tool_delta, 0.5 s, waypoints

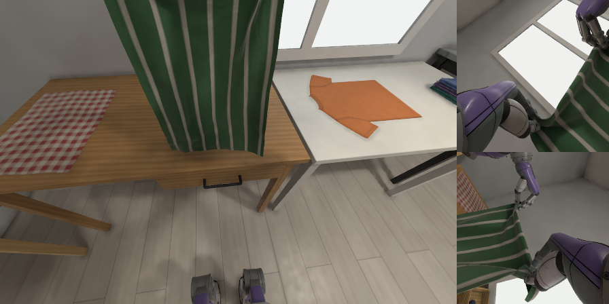R 78 -11 356, -8 64 76, -88 -41 25, 0, tips 17 38 124, 21 49 125, 7 49 125, -13 47 121. L -164 -8 331, -8 65 76, -20 74 -65, 0, tips 15 -39 124, 22 -51 126, 4 -49 125, -13 -47 121. Base. Head -6 54. Camera 1260, 0 81 59, 100 0 0

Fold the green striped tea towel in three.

R500500499t503535481i498480490m498490494r500500500 L500500500t506464480i497523488m500510494r500499500 B500500500 E500500
